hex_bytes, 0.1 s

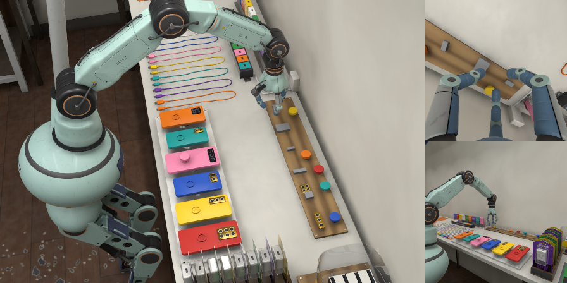R 123 1366 1483, -1 100 -1, -25 1 97, 45, tips 0 -30 147, 26 15 146, -26 15 147. Base. Camera 1458, -4 72 70, 100 6 0

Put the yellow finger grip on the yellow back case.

6FB83184C8058067BAB458008008007F57F37FF80080080D800800800
